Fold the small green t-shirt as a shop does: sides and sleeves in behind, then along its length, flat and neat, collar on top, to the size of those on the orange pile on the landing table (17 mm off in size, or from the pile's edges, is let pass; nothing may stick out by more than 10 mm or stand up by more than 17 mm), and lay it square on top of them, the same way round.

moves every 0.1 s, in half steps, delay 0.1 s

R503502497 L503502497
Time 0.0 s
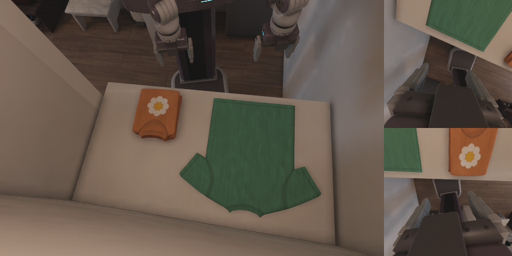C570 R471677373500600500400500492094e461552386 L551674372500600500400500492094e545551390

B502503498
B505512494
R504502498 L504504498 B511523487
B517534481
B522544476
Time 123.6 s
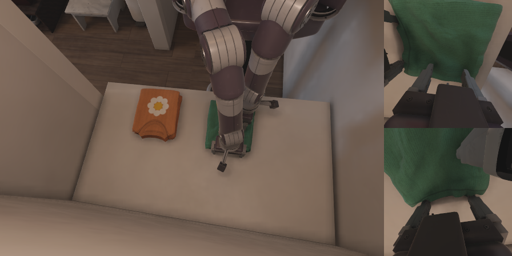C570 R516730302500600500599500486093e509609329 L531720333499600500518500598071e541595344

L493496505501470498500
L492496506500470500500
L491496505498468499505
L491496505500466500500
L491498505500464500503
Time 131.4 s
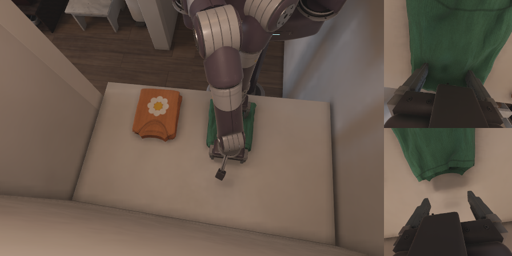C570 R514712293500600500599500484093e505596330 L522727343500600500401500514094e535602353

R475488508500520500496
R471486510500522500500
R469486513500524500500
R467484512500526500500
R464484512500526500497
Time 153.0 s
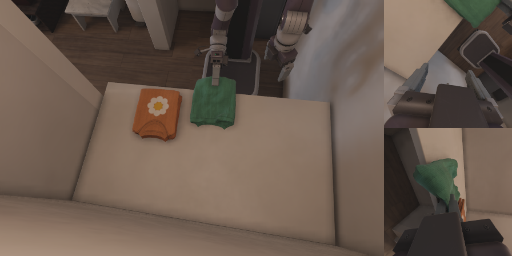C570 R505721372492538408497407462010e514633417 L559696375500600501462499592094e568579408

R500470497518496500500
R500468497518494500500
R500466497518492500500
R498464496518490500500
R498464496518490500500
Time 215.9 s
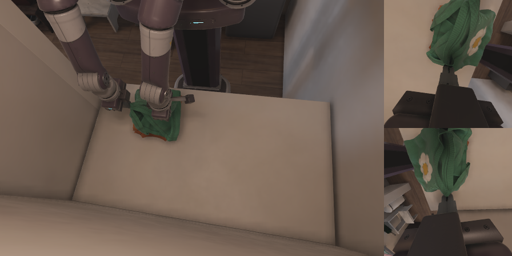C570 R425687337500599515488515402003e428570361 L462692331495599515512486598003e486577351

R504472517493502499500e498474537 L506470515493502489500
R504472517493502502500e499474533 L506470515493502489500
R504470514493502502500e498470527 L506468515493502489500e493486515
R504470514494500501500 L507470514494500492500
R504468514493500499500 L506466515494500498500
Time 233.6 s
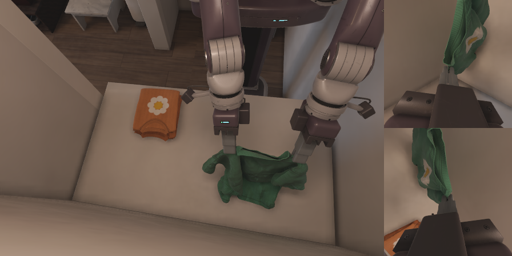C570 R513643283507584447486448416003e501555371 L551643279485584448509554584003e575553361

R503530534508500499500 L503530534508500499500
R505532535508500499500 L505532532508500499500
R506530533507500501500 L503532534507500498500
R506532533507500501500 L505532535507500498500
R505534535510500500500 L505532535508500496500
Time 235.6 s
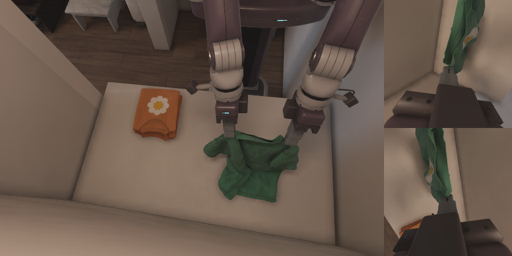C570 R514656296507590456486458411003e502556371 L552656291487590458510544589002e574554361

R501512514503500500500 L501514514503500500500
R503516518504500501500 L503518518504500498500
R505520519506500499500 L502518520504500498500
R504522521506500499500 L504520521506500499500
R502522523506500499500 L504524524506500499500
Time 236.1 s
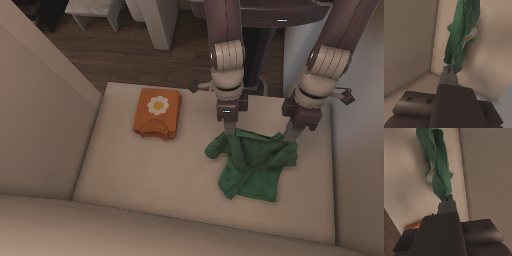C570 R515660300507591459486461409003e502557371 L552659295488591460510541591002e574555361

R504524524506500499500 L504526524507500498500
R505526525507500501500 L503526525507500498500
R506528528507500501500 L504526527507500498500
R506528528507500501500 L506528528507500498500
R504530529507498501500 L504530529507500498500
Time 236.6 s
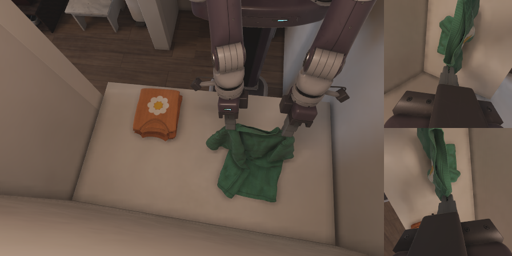C570 R516666306507593465486466407003e503558370 L553666301489593466511535593002e573556360

R506532531507498501500 L503532531507500498500
R505532532507500501500 L503532531508500499500
R505532532509500502500 L505532532508500499500
R505534532510500500500 L506534533508500499500
R506536533510500500500 L505536535507500498500
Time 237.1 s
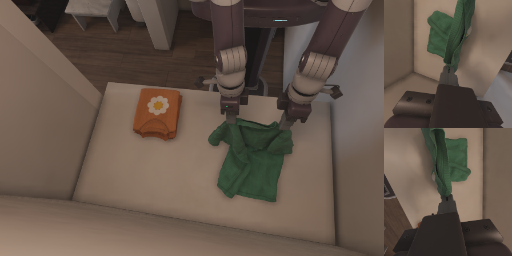C570 R517674314506596472487473405003e505561368 L555674309491596472511528595002e572559358

R506536533507500501500 L503536534508500496500
R505534535507500501500 L503536534510500498500
R505536535510500500500 L504536537510500498500
R505538535510500500500 L504538537510500498500
R505536535509500502500 L504538537508502496500
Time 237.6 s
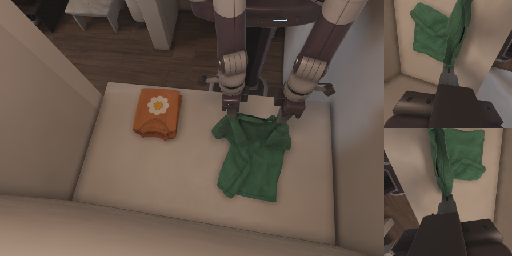C570 R518684323505598480487481403003e507565365 L556684318493598480512520597002e570563355

R505536538509500502500 L504538537507502498500
R505538538509500502500 L504536537507500498500
R505538535509500502500 L504538537510498498500
R505538535509500502500 L503538534510500498500
R505536535509500502500 L503538534508500496500
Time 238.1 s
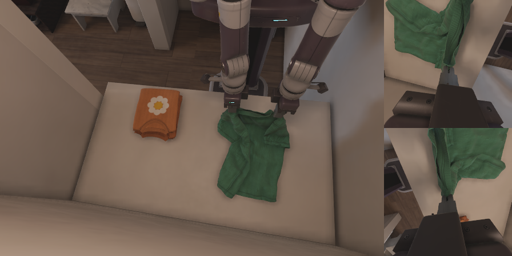C570 R519694332503599488487488402003e511571362 L557694328495599488512512598002e567569351

R505536535509500502500 L504536537508500496500
R505536535509500502500e507514495 L504536537508500496500e484526479
R505536535507500501500e515526491 L505536535508500496500e484528485
R505536532507500501500e516526490 L503536534507500498500e486530491
R505536532506500502500e516528490 L503536534505500497500e488530493
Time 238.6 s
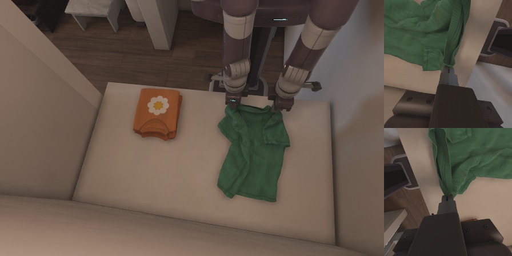C570 R521703341502600495487496401003e514578359 L558703336498600496513504599002e564577347

R505534532506498502500 L505534532504500498500
R505534532 L503534531504500498500
R504532529504500501500 L502532530504500498500
R503530528504500501500 L503530528504500498500
R503530528504500501500e519524487 L504530527504500498500e497514497
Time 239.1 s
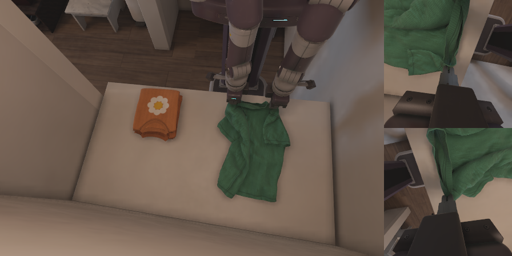C570 R522712349500600500488500401003e518585357 L559712344500600500513500599002e560585345

R503528525e510514490 L504530527e489528494
R504528524504500501500e517524488 L503528525503500500500e494516495
R502528523 L501526524e491526498
R502526523 L502524520e490526500
R502522520 L502524520e491524495
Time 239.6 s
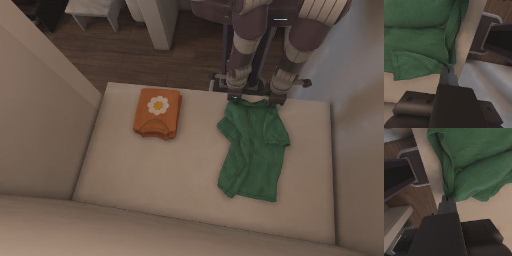C570 R522719355499600503488503401003e522592355 L560719351501600503513497599002e558592344

R502520517 L503522518
R503520515 L502520517
R503518513 L501518514
R500510510 L501510508
R499504504
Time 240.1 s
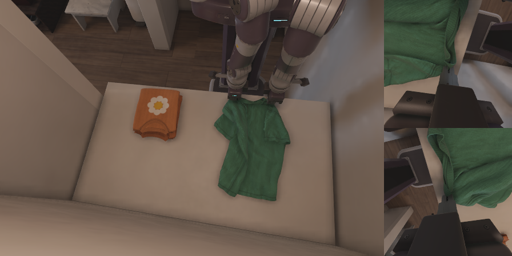C570 R523724359499600503488503401003e525597355 L560724355501600503513497599002e556598344

hold
hold
R498500499499500502512 L500500500501500498512
R498496496499500502525 L500498497501500498525
R501492496 L499492494
R500488497 L499488494
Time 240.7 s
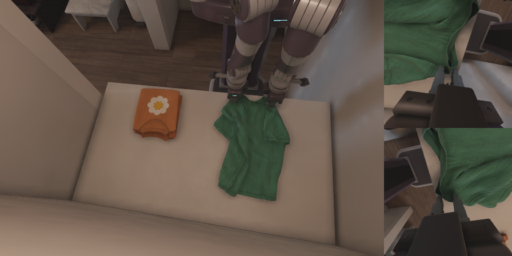C570 R523724359498600503488502401028e525597355 L560724354502600503513496599028e556598344

R498482499 L500482497
R498478499 L500478500
R501486498 L500486500
R500496500500500500503 L500496500500500500503
R500502500
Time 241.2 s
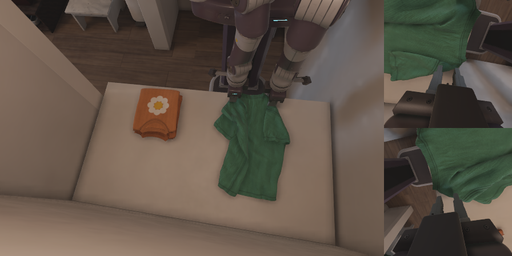C570 R523719358498600503488503401028e524592356 L560719353502600503513497599027e557593345

R500502500500502500517 L499500502500500500514
R500496500500504500500 L501494498499496502500
R497488497498508499500 L504486495497490500500
R495482496498512499500 L506482492498486499500
R497478495498514499500 L506478492500484500500
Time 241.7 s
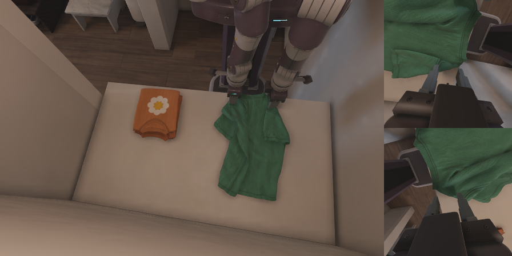C570 R522718358499600502484502401045e523591356 L561717353501600502509498600044e557591345

R495476493500516500500 L507474488499482502500
R493476489499518502500 L509474486497482500500
R492476488497520500500 L507472485497480500500
R493474486497520500500 L508472484498478499500
R493474486498522499500 L508474481500476500500
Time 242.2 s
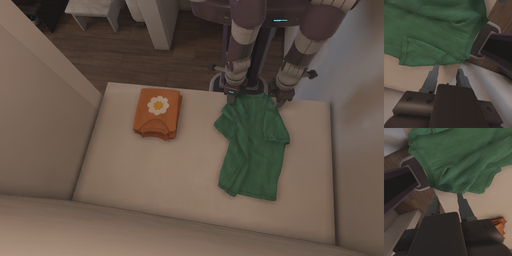C570 R521711355499600501469501405045e520584357 L563710349500600501492499600044e562584346

R493474484498524499500 L508474478499476502500
R492476481498524499500 L509476476497474500500
R494476479500524500500 L509476474498472499500
R492476475500524500500 L508476471500472500500
R490476471499526502500e475488531 L508476468500472500500e514476486
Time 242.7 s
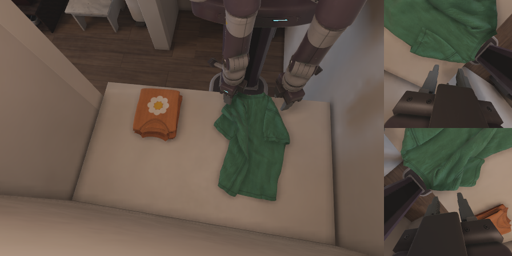C570 R519704350500600500449500414045e516578359 L565703343500600500469500595044e567577347

R490480471499524502500e470498553 L508480468500474500500e509480474
R489482473499520502500 L507484472500478500500
R493482474500518500500 L505486475500480500500
R494482469500522500500 L506488471500478500500
R492480462500526500500 L508484465501474498500
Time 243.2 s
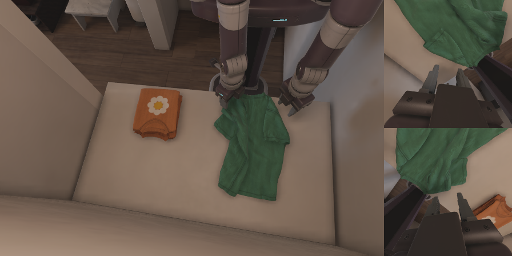C570 R517697341500600499431499428045e510575365 L567697334500600500446500584044e571571344

R490482458500526500500 L507482459500470497500
R490484458500526500500 L506484458498470499500
R492484460500528500500 L505488460500470500500
R493486461500528500500 L503490461500470500500
R494490464496526499500 L502492463496472502500
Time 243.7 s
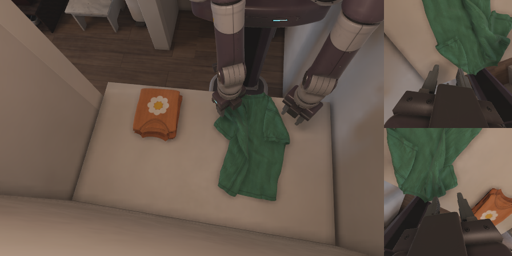C570 R515693331500600500416500445045e507574363 L568693324500600501427500569044e573570343

R494494464491524498500 L499492466492472504500
R495496468491524498500 L498494467490474502500
R497494466490524497500 L498494467490474502500
R497494466490522497500 L498496467491476505500
R497494469488520498500 L500496469491476505500
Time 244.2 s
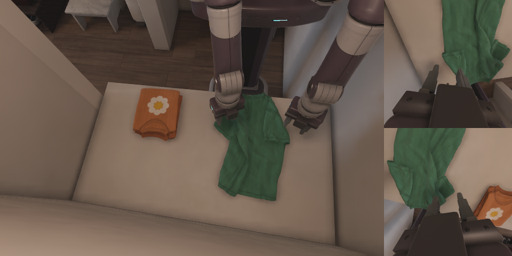C570 R513690320501600493405499468045e505575361 L568691313498600494411501546044e575570343

R497496472490520500500 L500496472490478502500
R499498473491520498500 L499496473490478502500
R500498474491518498500 L497498475492480504500
R499498476491516498500 L498498477492482504500
R499498479493516496500 L498498480493482502500
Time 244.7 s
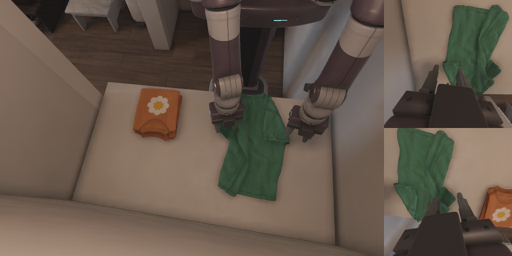C570 R513689313501599485401498485045e505576360 L568690305497599486404501528044e576570342

R500500482493514496500 L498500480493484502500
R500500484493514499500 L497500482493486502500
R500500487494512501500 L499500486496488502500
R500500490 L499500492496492502500
R500500497498502499500
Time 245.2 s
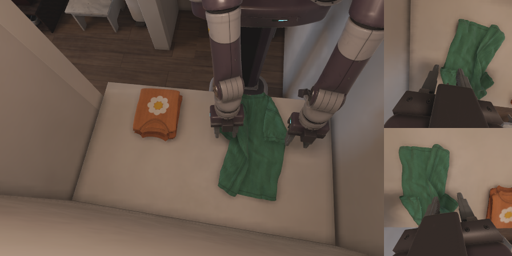C570 R513689307500598479400499498045e505577359 L567689300498598481401500514044e575571342

hold
hold
L500502503
B507503500
B520508499
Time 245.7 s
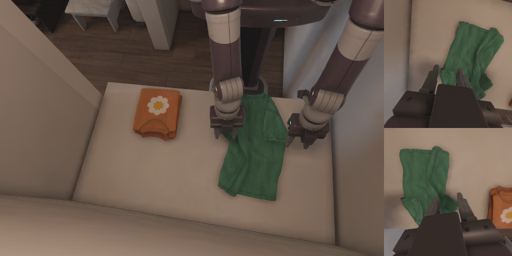C570 R512689307500598479400500499045e505577358 L567689299497598479401500513044e575572341

B532512499
B536514499
B531512499
B518507499
hold
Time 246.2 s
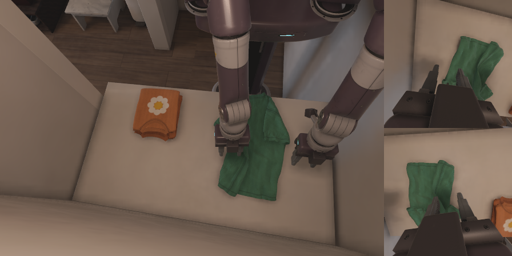C570 R516690291500598479400500499045e509577344 L571690283497598480401500513044e579572326

hold
hold
hold
hold
hold
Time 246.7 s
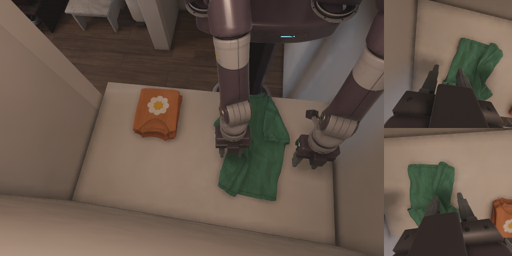C570 R516689290500598479400500500045e509577343 L571690283497598479401500513044e579572325

hold
hold
hold
hold
R500508503e500506500 L500508503e500506500
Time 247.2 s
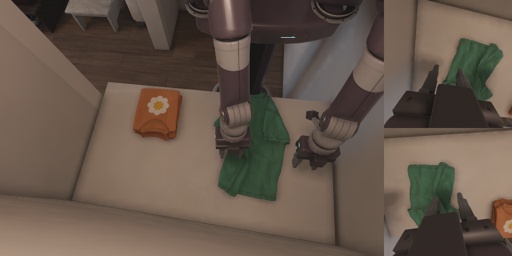C570 R516689290500598479400500500045e509577343 L571690283497598479401500513044e579572325

R500520503e500520500 L500520503e500520500
R500538503e500536500 L500538503e500536500
R500550500e500548497 L500550500e500548497
R500556500e501552496 L500554500e498552496
R499550502e501546498 L499548502e500546497
